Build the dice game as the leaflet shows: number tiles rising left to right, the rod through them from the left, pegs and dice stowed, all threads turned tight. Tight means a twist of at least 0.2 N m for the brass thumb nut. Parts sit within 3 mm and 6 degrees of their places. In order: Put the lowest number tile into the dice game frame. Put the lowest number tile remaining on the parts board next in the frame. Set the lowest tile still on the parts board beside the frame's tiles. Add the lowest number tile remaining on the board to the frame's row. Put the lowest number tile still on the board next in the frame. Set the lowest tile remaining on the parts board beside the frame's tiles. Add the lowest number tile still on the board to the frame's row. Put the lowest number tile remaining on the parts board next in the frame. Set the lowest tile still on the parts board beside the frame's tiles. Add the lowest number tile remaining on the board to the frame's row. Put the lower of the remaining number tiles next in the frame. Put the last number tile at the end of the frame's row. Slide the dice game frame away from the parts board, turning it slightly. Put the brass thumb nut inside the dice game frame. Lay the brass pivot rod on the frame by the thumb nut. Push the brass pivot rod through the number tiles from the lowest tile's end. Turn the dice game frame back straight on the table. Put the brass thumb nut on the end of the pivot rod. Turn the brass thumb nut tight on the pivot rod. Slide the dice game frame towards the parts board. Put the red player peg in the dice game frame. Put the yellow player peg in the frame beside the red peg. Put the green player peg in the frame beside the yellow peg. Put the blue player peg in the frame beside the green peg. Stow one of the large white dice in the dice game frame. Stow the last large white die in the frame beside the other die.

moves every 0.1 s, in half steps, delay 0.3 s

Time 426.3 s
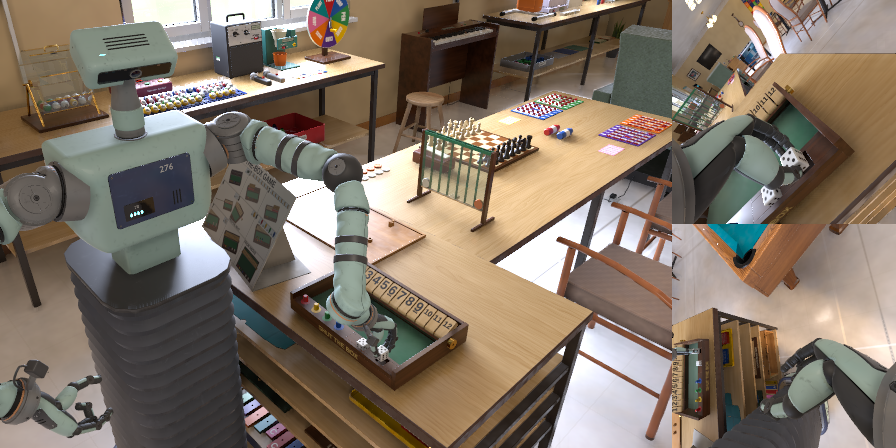C530 R407676416544527586532585458028t513511604i513567605m505537562e317639429 L530723497500600500424500435020t513478604i520446605m505445605e506630538

L507506513470496503500
L505504511470498503500
L502504508476500503500
L499504504
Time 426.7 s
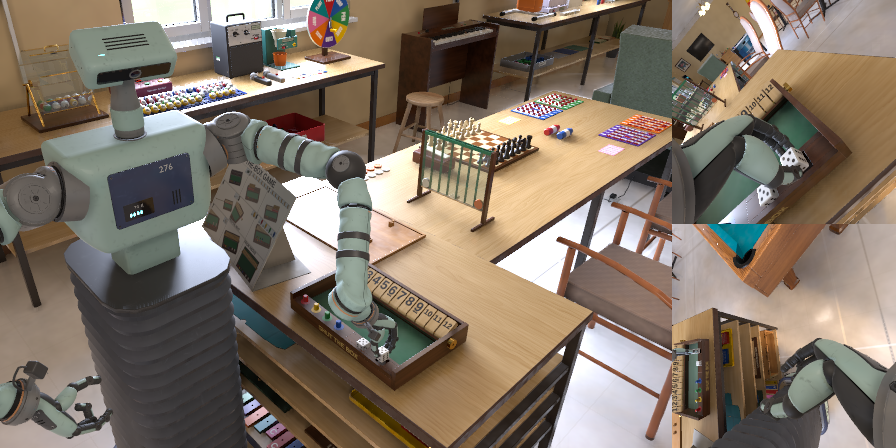C530 R407676416544527586532585458028t513511604i513567605m505537562e318639429 L531724498499599490425492434020t512478605i520446605m505445605e508630541

L499504504
L500502508
L499500506508500498500
L500500500522500497500
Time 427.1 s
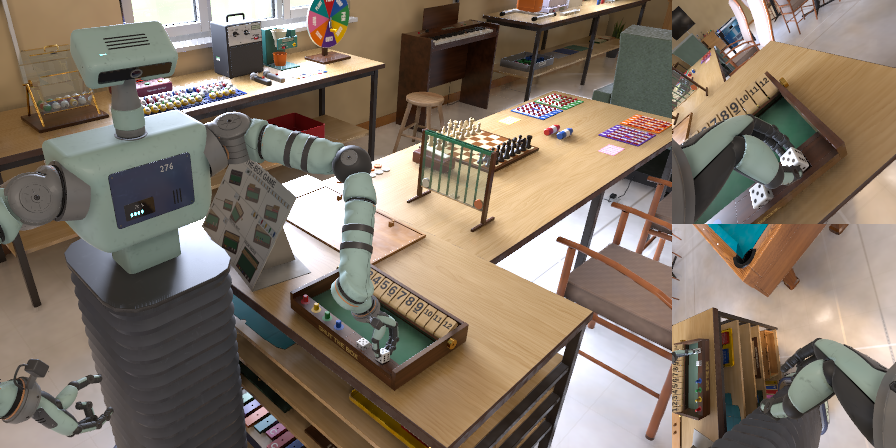C530 R408676416544527586532585458028t513511604i513567605m505537562e317639429 L531726499497597476425482436020t512478605i520446605m505445605e511631549

L501504494528500498500
L501506494526500498500
L499506496520500497500
L500504498512500497500
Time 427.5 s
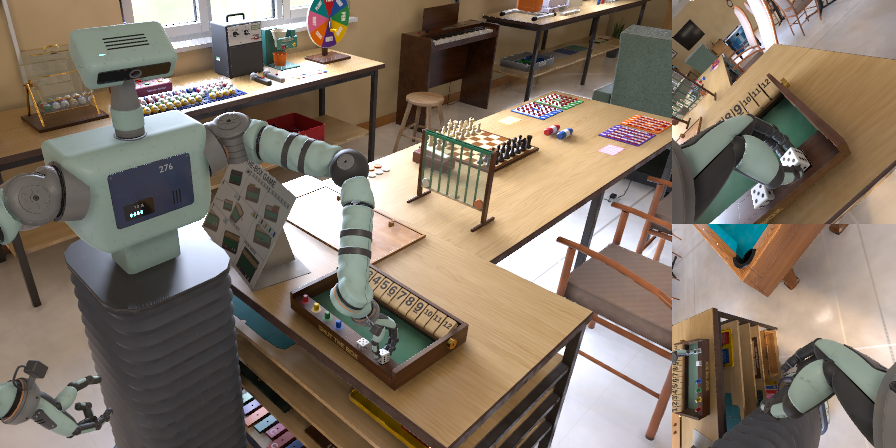C530 R407676416544527586532585458028t513511604i513567605m505537562e318639429 L531727499498599487425490434020t513478605i520446605m505446605e510631546

L498502502
L498500502
hold
hold
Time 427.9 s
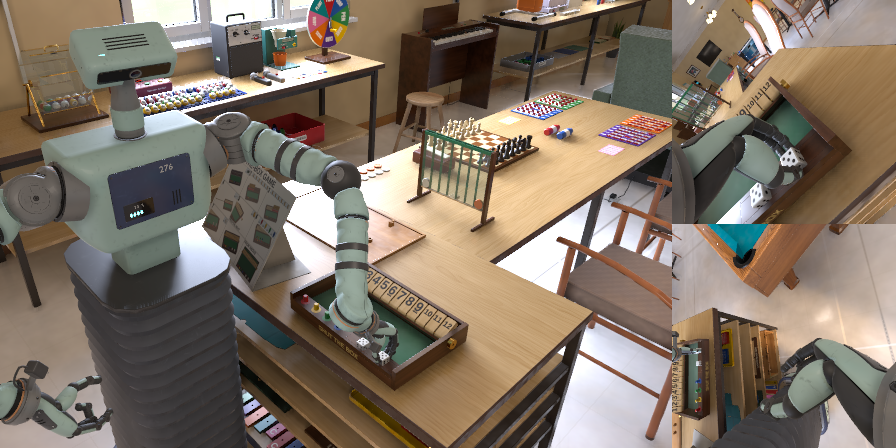C530 R408676416544527586532585458028t513511604i513567605m505537562e318639429 L531728498500600500425499434020t513478605i520446605m505446605e505634537

hold
L500498502t500495499i500502500m500502500
Lt500501500i500501500m500501500
L501496504i500499500m500499500
Lt500501500i500498500m500498500
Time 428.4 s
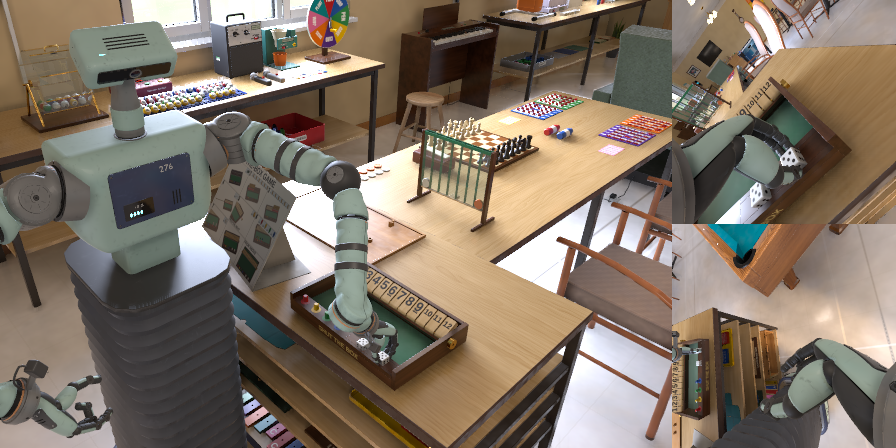C530 R407676416544527586532585458028t513511604i513567605m505537562e318639429 L531728498500600499425499434019t513478605i520446605m505445605e505635537

L500494502t500501500i500497500m500497500
L498492502t500503500i500497500m500497500
L498480502t500505500i500495500m500494500
L501464504t500504500
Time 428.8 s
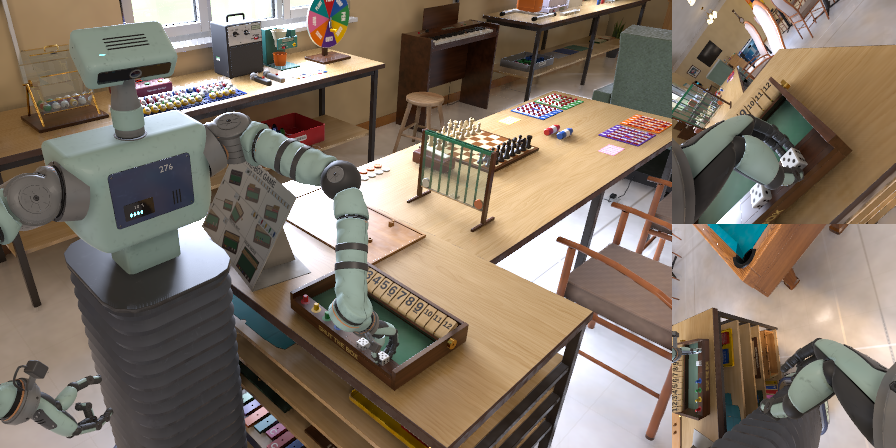C530 R407676416544527586532585458028t513511604i513567605m505537562e318639429 L531728498500600499425500434023t512480605i520444605m505444606e505634537

L501438504t500502500i500497500
L498418502
L498416502i500499500e510448516
L498426502e506454517
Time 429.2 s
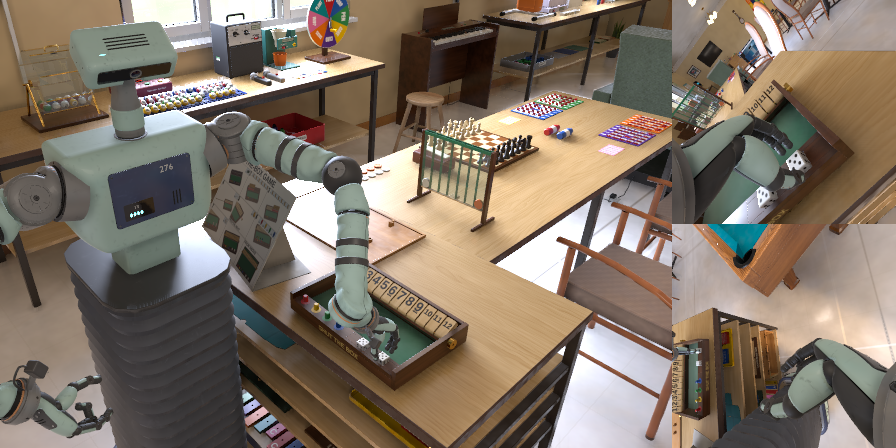C530 R407676416544527586532585458028t513511604i513567605m505537562e317639429 L531724498500600499425500434032t512484605i520439605m505438606e506631538

L501444504
L503462503
L500480502
hold
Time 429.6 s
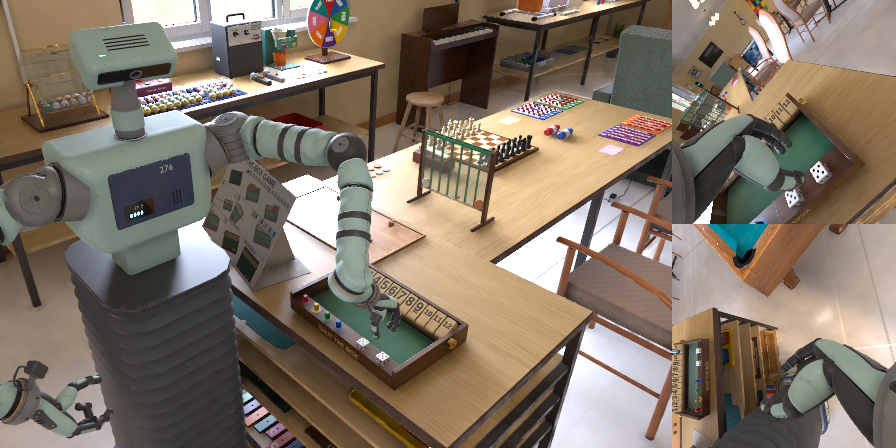C530 R407676416544527586532585458028t513511604i513567605m505537562e317639429 L531707498500600499425499434034t512484605i520438605m505437606e508618542

hold
hold
hold
hold
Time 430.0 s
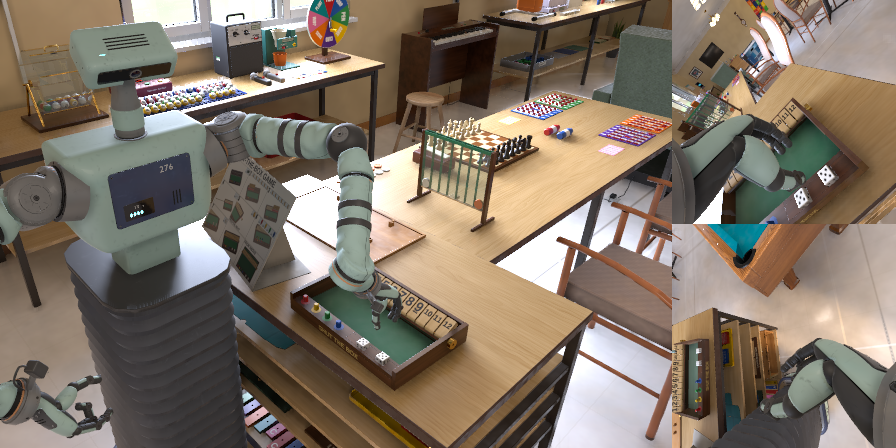C530 R407676416544527586532585458028t513511604i513567605m505537562e318639429 L531702498500600499425500434034t512484605i520438605m505437606e508615543

hold
hold
hold
hold
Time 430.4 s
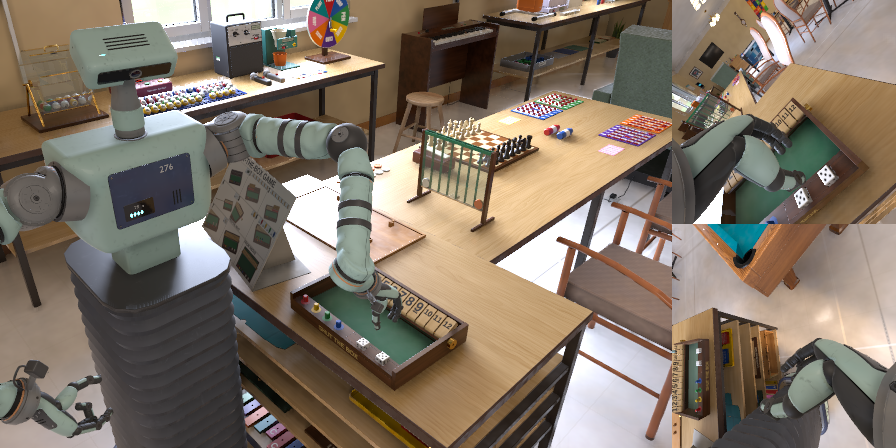C530 R407676416544527586532585458028t513511604i513567605m505537562e318639429 L531702498500600499425500434034t512484605i520438605m505437606e508615543

hold
hold
hold
hold
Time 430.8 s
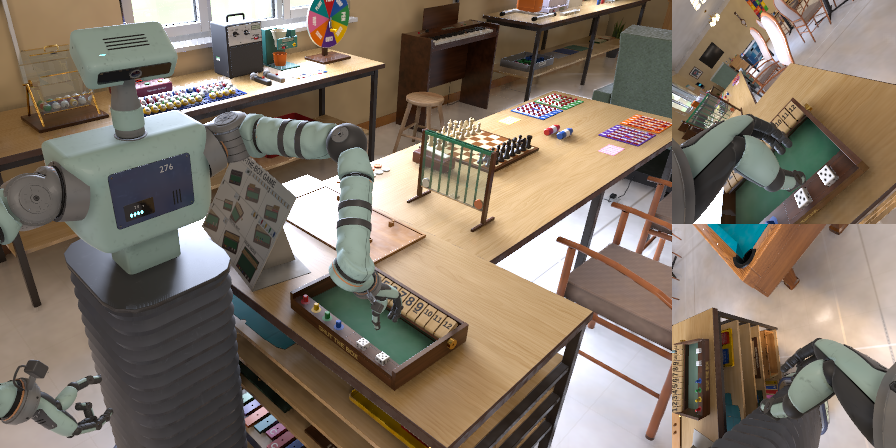C530 R407676416544527586532585458028t513511604i513567605m505537562e318639429 L531702498500600499425500434034t512484605i520438605m505437606e508615542

done
